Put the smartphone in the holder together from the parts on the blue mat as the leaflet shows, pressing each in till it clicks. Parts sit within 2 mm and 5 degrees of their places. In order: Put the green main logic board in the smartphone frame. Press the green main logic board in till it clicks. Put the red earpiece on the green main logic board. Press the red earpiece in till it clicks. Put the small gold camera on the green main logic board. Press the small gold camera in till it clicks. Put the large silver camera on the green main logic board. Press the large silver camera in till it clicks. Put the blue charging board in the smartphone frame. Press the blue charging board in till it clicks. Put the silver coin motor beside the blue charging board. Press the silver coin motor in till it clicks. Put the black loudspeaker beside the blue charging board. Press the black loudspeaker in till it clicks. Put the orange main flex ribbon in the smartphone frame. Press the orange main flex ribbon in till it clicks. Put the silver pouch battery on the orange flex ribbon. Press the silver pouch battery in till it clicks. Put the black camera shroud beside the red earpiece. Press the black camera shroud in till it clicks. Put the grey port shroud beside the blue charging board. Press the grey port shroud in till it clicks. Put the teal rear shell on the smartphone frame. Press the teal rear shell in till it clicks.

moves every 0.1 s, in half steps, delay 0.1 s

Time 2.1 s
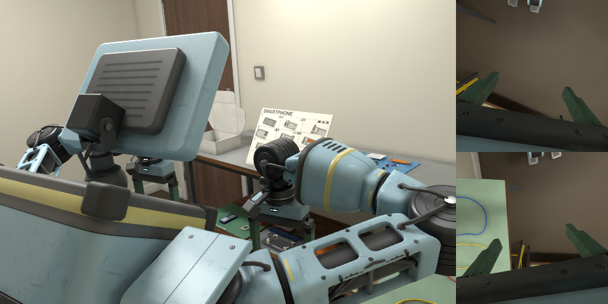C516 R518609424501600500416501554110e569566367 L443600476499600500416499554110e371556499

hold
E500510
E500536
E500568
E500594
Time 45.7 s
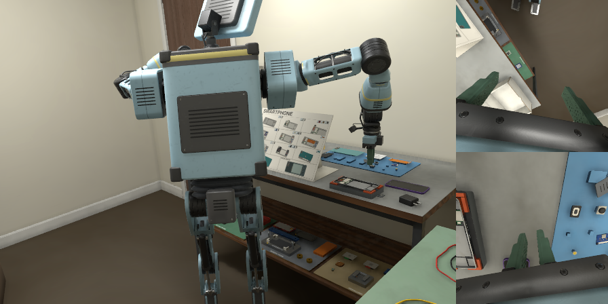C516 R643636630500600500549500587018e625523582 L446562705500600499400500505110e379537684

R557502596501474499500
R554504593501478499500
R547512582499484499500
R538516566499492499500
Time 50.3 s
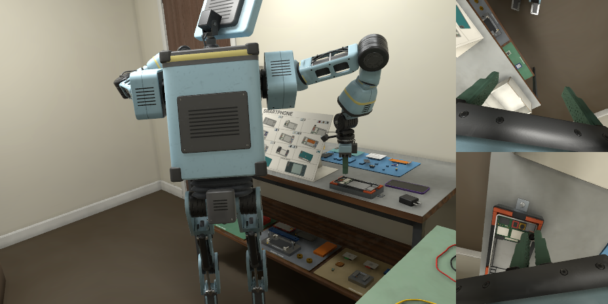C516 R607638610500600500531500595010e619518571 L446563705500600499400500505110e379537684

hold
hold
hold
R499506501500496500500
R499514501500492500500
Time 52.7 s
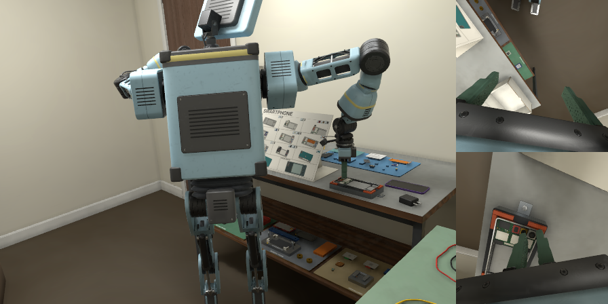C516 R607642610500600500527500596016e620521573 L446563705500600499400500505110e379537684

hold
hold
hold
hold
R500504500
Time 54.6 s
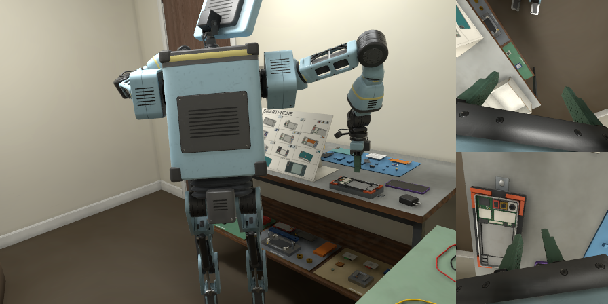C516 R626636610500600499555500584033e619515574 L446563705500600499400500505110e379537684

R590498546500584500500e518532519
R585498555500584500500e522534530
R580500561500582500500e522536538
R577500566500582500500e522538541
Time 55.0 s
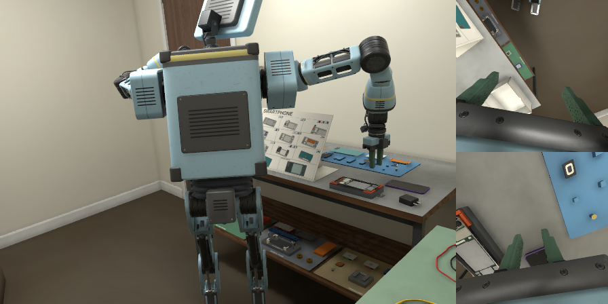C516 R646636620500600500593500536033e623522579 L446563705500600499400500505110e379537684

R575500569500584500500
R575500572500582500500
R573506571500578500500
R574510574501572499500
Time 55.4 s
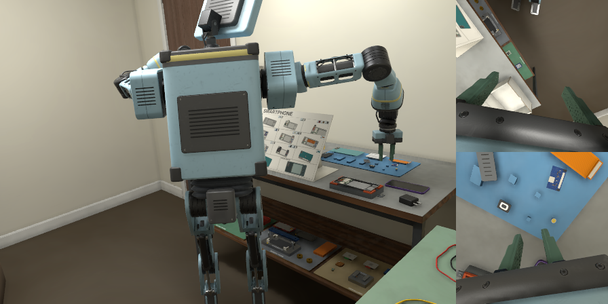C516 R662636636499600500597501475033e628532592 L446563705500600499400500505110e379537684

R568520566501552499500
R554530554500528500500
R533528532499510499500
R515522513500502497500
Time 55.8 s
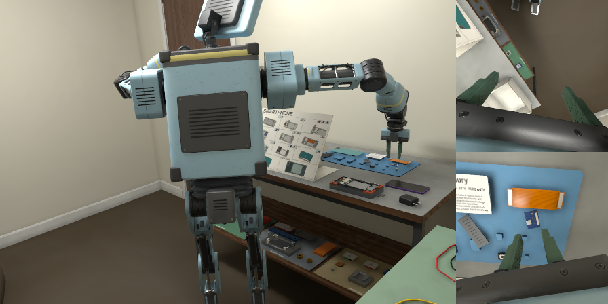C516 R675641649499600500583501444033e629543606 L446563705500600499400500505110e379537684

R506512500
hold
hold
hold
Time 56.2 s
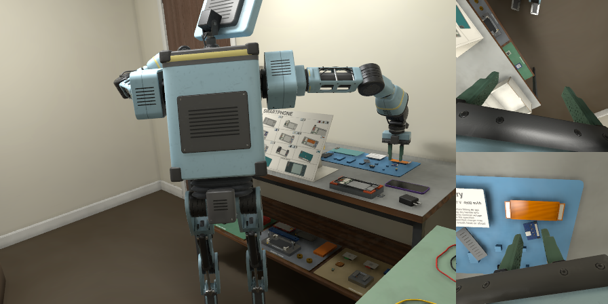C516 R676643649500600500583500444033e629544607 L446563705500600499400500505110e379537684

R499512499
R499524499
R499526499
R500520500
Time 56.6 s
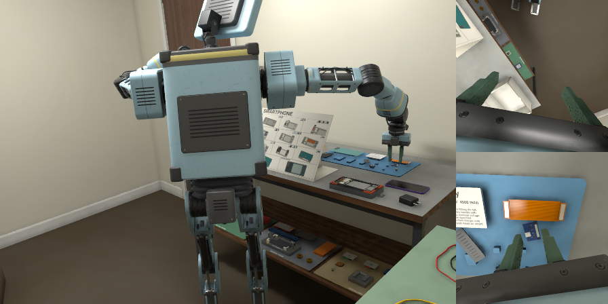C516 R676647649500600500583500444033e629546609 L446563705500600499400500505110e379537684

R500514500500502500500
R500510500
R500506500
hold
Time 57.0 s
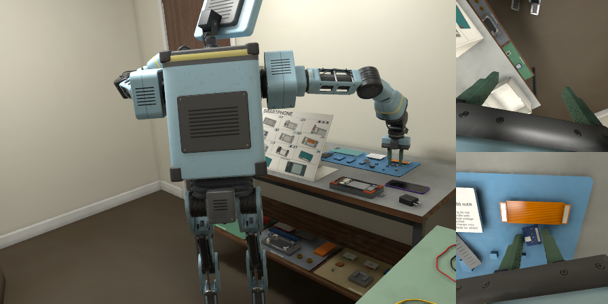C516 R676649649500600500583500444033e629547610 L446563705500600499400500505110e379537684

hold
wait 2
R500504500500500500489
hold
hold
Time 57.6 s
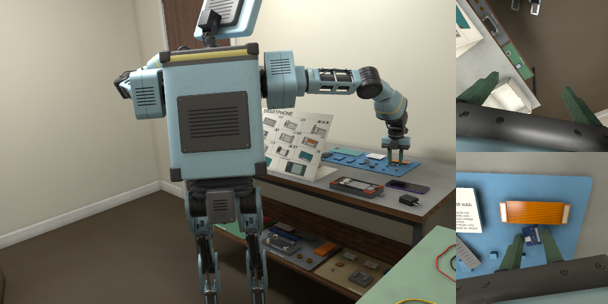C516 R676649649500600500583500444026e629547610 L446563705500600499400500505110e379537684

hold
hold
R500504500500500500496
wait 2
R500486500
R497468497501498501500
R486450482501492501500
R471442463500480500500
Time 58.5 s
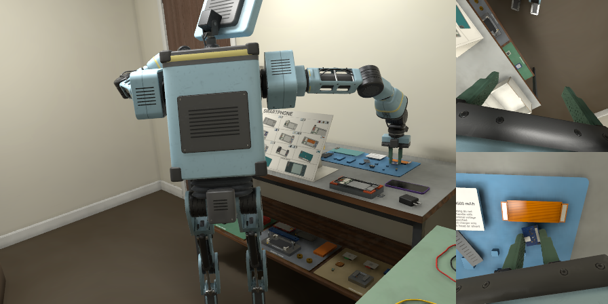C516 R675645648500600500583500445026e629542605 L446563705499600499400500505110e379537684

R457454443500454500500
R449474431500428500500e490448427
R449488431500414500500e488460436
R451496438500412500500e485466444
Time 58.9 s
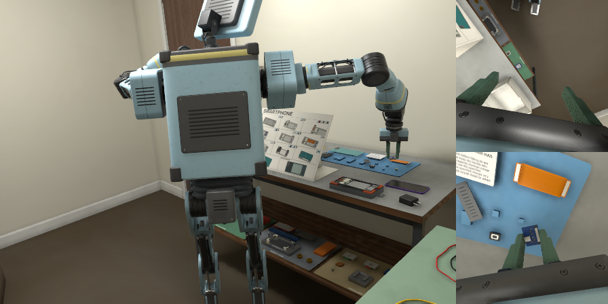C516 R666636636500600500598500482026e627530589 L446563705500600499400500505110e379537684

R454500440497410500500e484472451
R457500440499410499500
R457502440499410499500
R455500439500410500500
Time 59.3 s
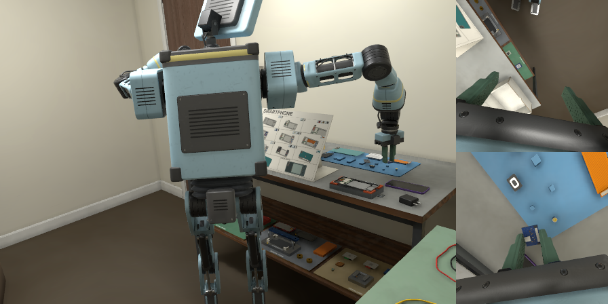C516 R656636623501600500588499547026e624524580 L446563705500600499400500505110e379537684

R456500442500410500500
R456500442499410499500e478482456
R454502440499410499500
R456502442500410500500
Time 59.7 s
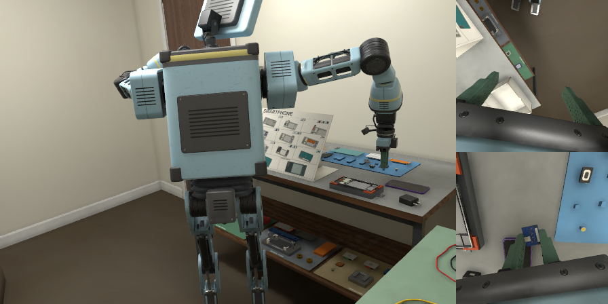C516 R646636610501600500539500592026e619519570 L446563705500600499400500505110e379537684

R457500440499410501500
R455500439497410500500e474480466
R452502436499410499500e472480465
R449502434500414500500e471478469
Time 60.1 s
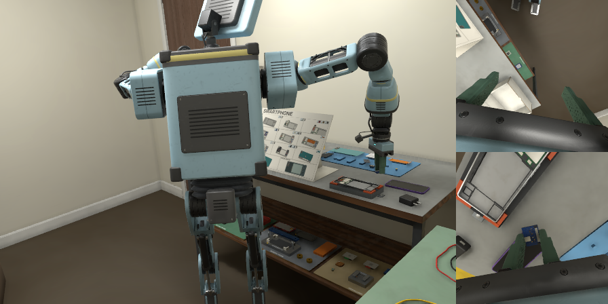C516 R636636597500600500473500596026e613515563 L446563705500600499400500505110e379537684

R445506427500432500500e475476477
R446512428500454500500e490472502
R462512450500478500500e504480517
R479512473e509494516
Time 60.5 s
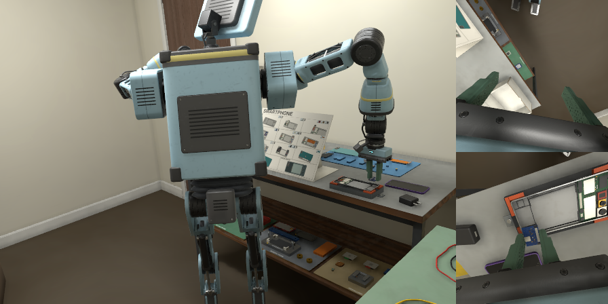C516 R625637582500600500434500575026e611510562 L446562705500600499400500505110e379537684

Re508500509
R499502499500500500500
hold
hold
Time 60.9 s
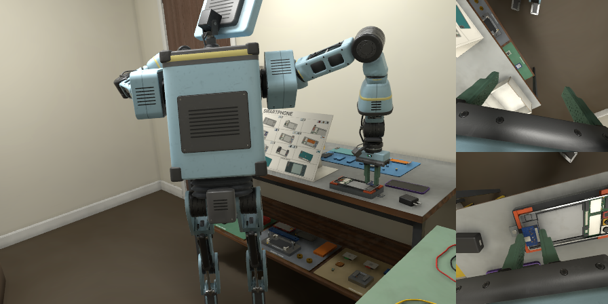C516 R624639580500600500433500575026e611510563 L446563705500600499400500505110e379537684

R500506500
R499512501500498500500
R499514501
R499514501
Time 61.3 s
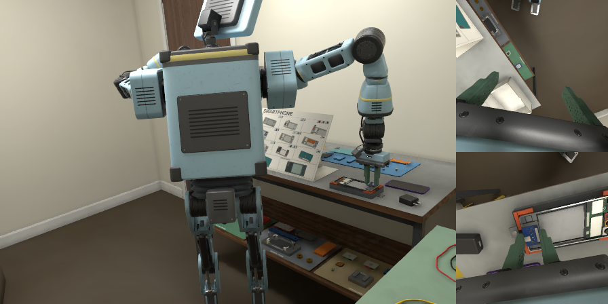C516 R623640580500600501433500574026e612512563 L446563705500600499400500505110e379537684

R500510500
R500506500
R500504500
hold
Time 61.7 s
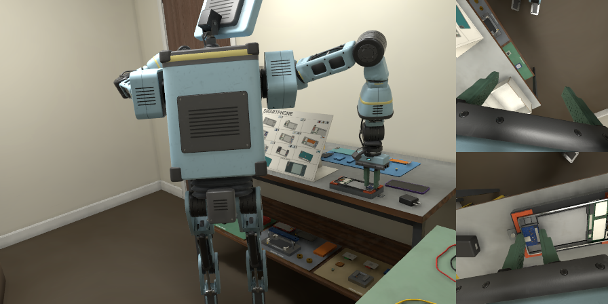C516 R623642580500600501433500574026e613513563 L446563705500600499400500505110e379537684

R501502499
hold
hold
R500500500
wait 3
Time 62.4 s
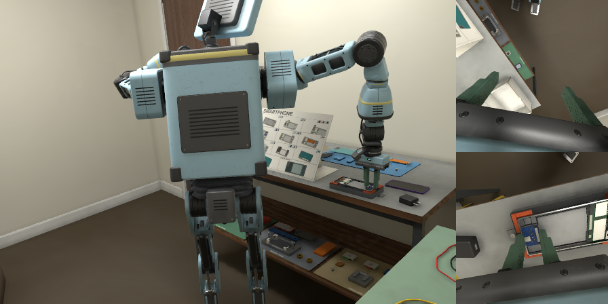C516 R623642580500600500433500574026e613513563 L446563705500600499400500505110e379537684

R500500500500500500510
R500500500500500500505
hold
hold
hold
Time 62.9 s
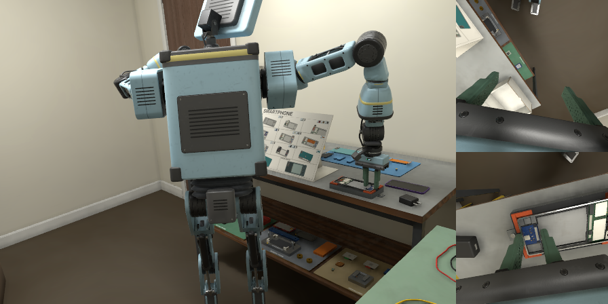C516 R623642580500600500433500574031e613513563 L446563705500600499400500505110e379537684

hold
R501498499
R503498500
R504500501
hold
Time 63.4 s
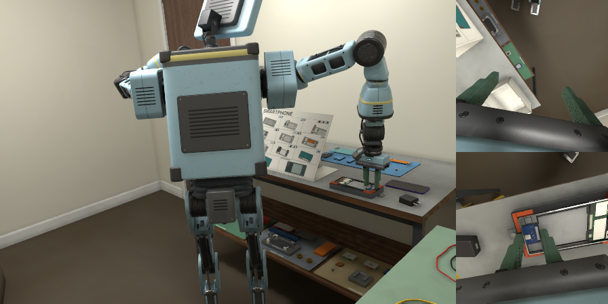C516 R624642580500600500433500574031e613513563 L446563705500600499400500505110e379537684

hold
R499500501500500500469
hold
R500500500
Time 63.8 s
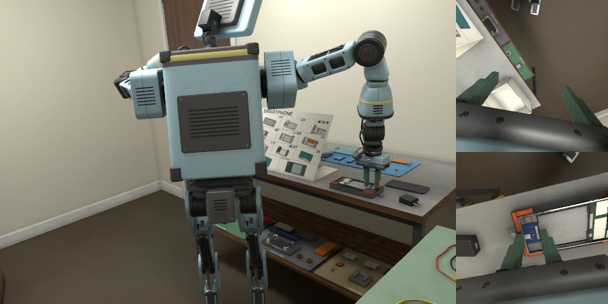C516 R624642581500600500433500574015e613513563 L446563705500600499400500505110e379537684

hold
hold
R500506500
R500512500
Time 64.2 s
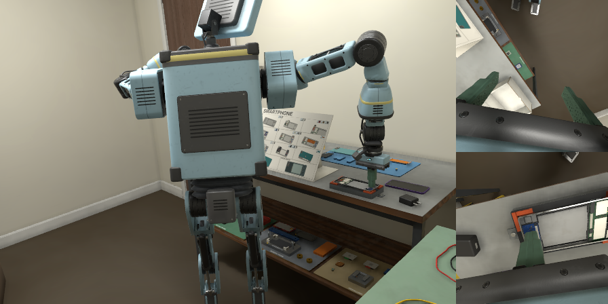C516 R624643580500600500433500574000e613513563 L446563705500600499400500505110e379537684

R500516500
R500518500
R500518500
hold
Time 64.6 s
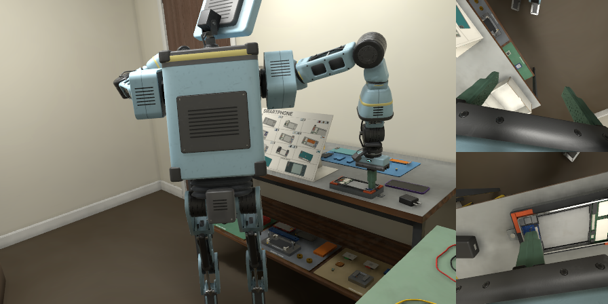C516 R624643580501600500433500574000e613515563 L446563705500600499400500505110e379537684

hold
R500496500
R504478504499500501517
R520466523500504500500e500470518
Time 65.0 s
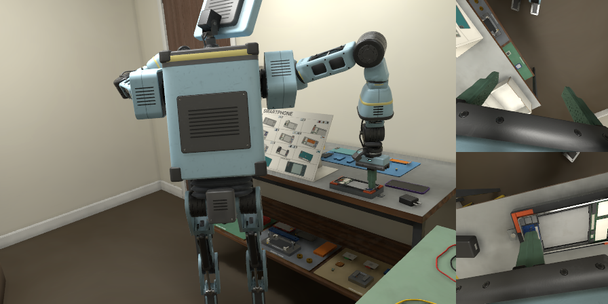C516 R624641581500600500433500574000e613512564 L446563705499600499400499505110e379537684

R538464545500512500500e502478518
R559474566500536500500
R573488581501562501500
R579496586501576501500
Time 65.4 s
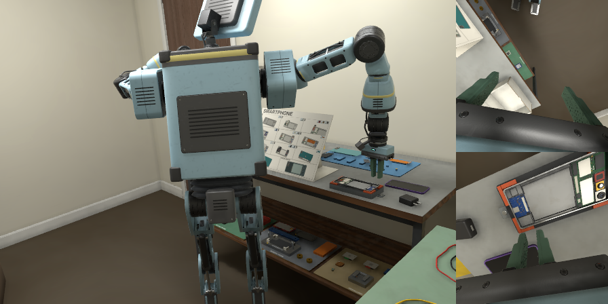C516 R636636594500600500455500589017e616511569 L446563705500600499400500505110e379537684

R579498586501582501500
R579498586500584500500
R579500586500584500500
R579502586500582500500e528546549
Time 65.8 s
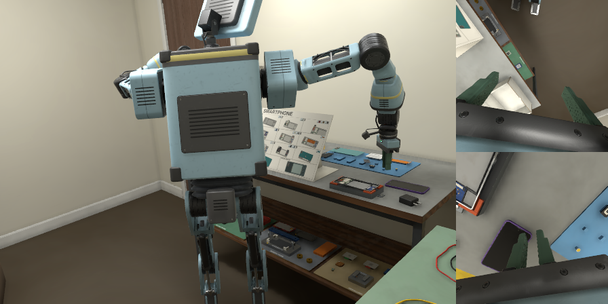C516 R653636612500600500515500599017e622519579 L446563705500600499400500505110e379537684

R577506585500578500500
R571512577501556499500
R556520563501532499500
R535520539500514500500
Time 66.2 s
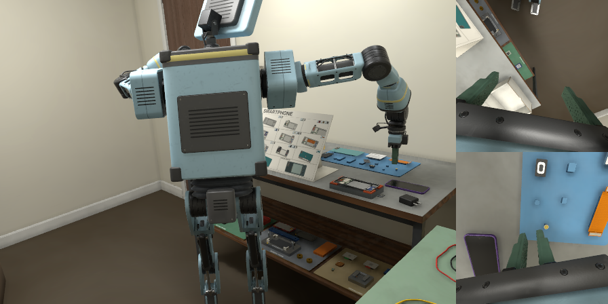C516 R668639629500600500555500583017e628530591 L446563705500600499400500505110e379537684

R517518517
R507510504
hold
hold
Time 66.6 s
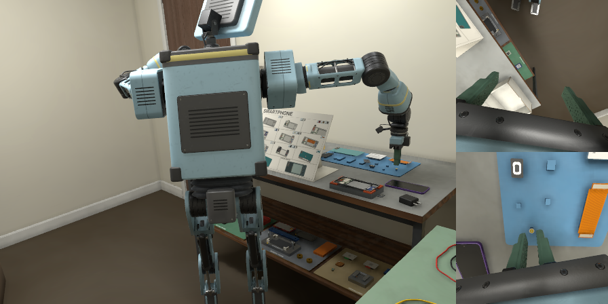C516 R670641631499600500557501582017e628533594 L446563705500600499400500505110e379537684

hold
R499512499
R499522499
R500524500
R500520500
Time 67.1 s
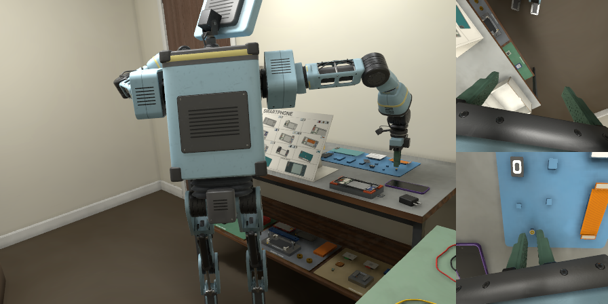C516 R670644631500600500557500582017e629535596 L446563705500600499400500505110e379537684

R500514500
R500510500
R500506500
hold
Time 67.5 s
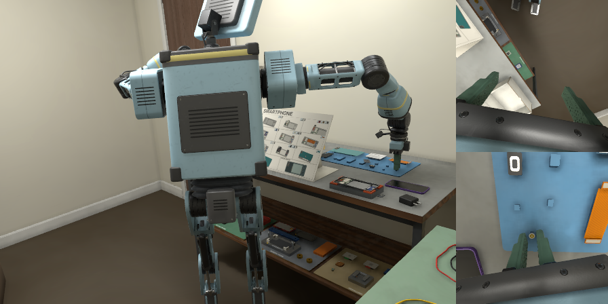C516 R670647631500600500556500583017e629537597 L446563705500600499400500505110e379537684

hold
R500500500501500499491
hold
R500500500500500500500
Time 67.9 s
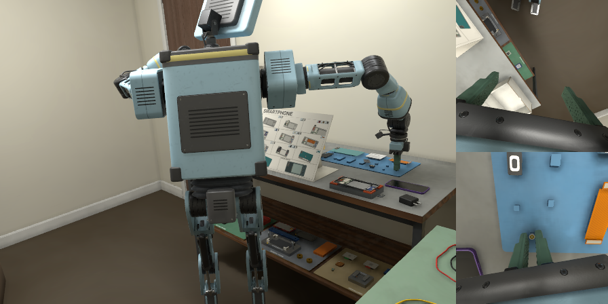C516 R670647631500600500556500583009e629536597 L446563705500600499400500505110e379537684

R500500500
hold
R500500500500500500497
hold
hold
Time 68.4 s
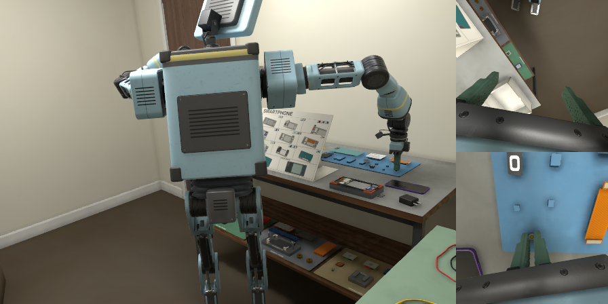C516 R670647631500600500556500583009e629536597 L446563705500600499400500505110e379537684

R500488500
R497474497
R485460484
R470454465500502500500
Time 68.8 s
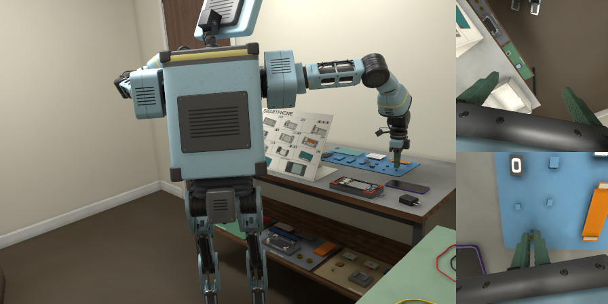C516 R669642630500600500556500583009e628532594 L446563705499600499400500505110e379537684

R450460445500506500500
R433476427500508500500e477440442
R425490419499510501500
R423496418500512503500
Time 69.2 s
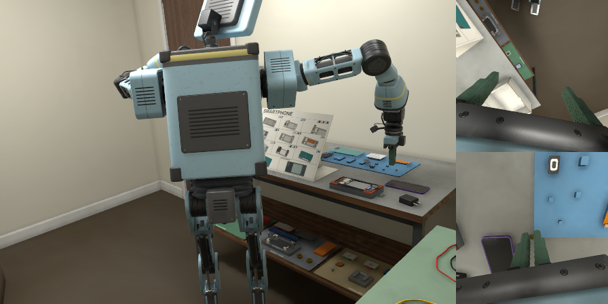C516 R656636615501600500561500579009e624519582 L446563705500600499400500505110e379536684

R424500417501514501500
R424502417500514500500
R424502417499512501500e479462487
R428500422499512501500e483466493
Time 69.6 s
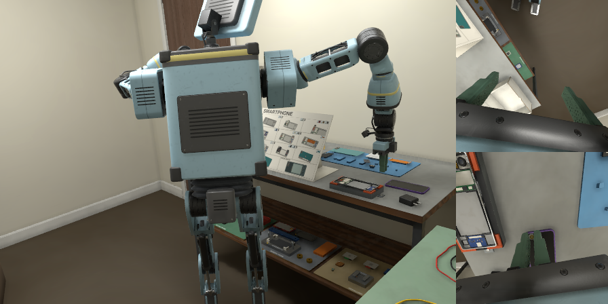C516 R639636597500600500568500573009e619510578 L446563705500600499400500505110e379537684

R441500437500510500500e490474502
R456502453500506500500
R464504460499504501500
R464502462499506501500e492496488
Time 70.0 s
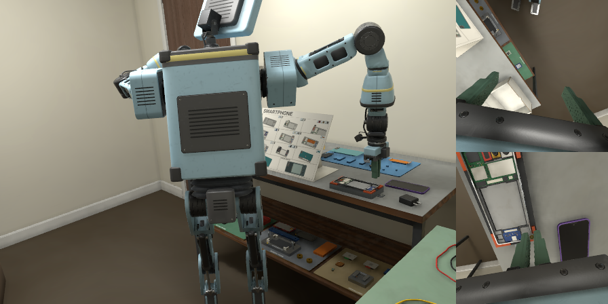C516 R628636586500600500573500569009e618505580 L446563705500600499400500505110e379537684

R461504457
R453510450500502500500
R461514457500502500500
R477514477
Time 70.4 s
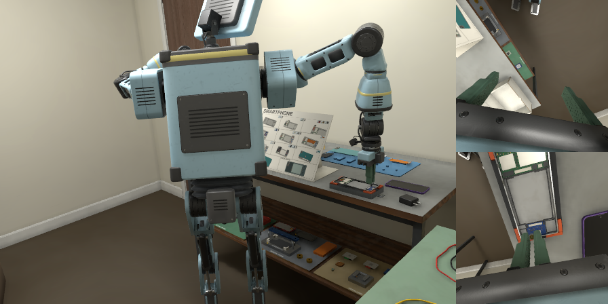C516 R619638576500600500574500567009e611507565 L446562705500600499400500505110e379537684

R493510493
hold
hold
hold
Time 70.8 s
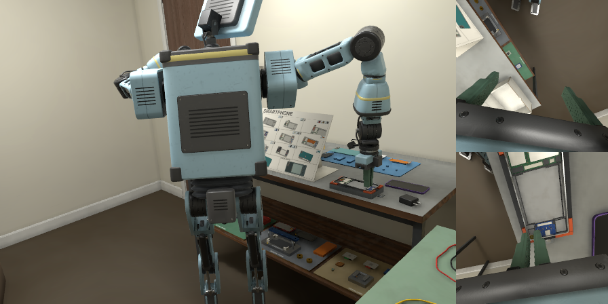C516 R619639576500600500575500567009e611509563 L446563705500600499400500505110e379537684

R500500500
hold
R500504500
R501508499
R501510499
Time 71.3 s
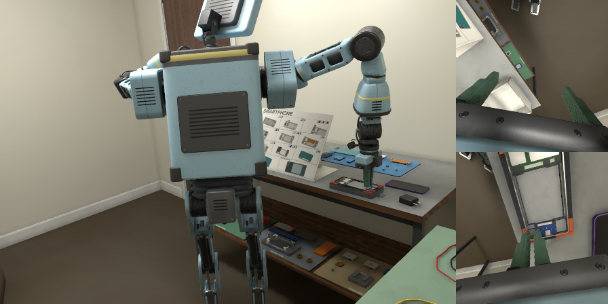C516 R618640576500600500574500567009e611510562 L446563705500600499400500505110e379537684

R501512501
R499512501
R500508500
R500504500
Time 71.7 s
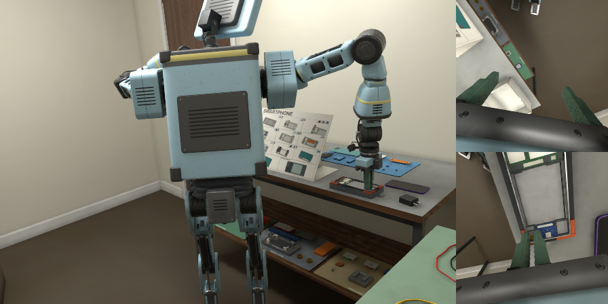C516 R619642576500600500575500567009e611512561 L446563705500600499400500505110e379537684

R500502500
hold
hold
R500500500500500500506
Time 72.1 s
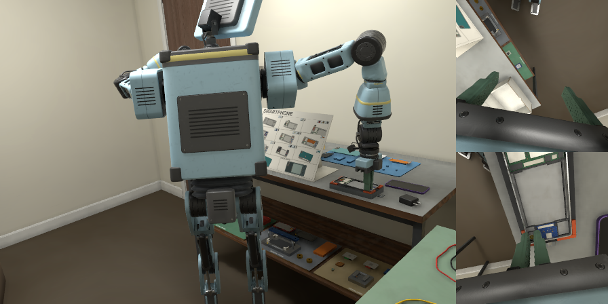C516 R619642576500600500575500567009e611512561 L446563705500600499400500505110e379537684

hold
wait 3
R500498500
R501498501
R504498504
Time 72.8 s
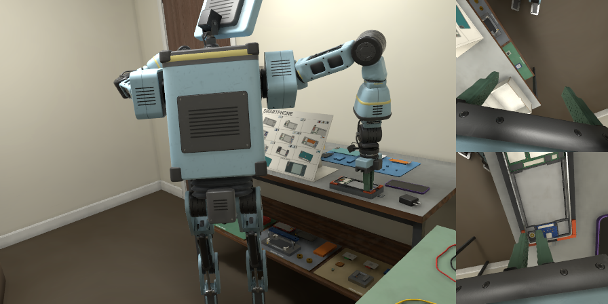C516 R619642576500600500575500567015e611512561 L446563705500600499400500505110e379537684

R506500505
hold
R501500501
R500500500500500500485
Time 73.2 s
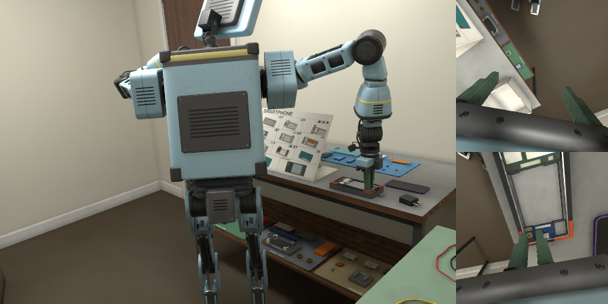C516 R620642576500600500574500567015e612512562 L446563705500600499400500505110e379537684

hold
hold
hold
hold
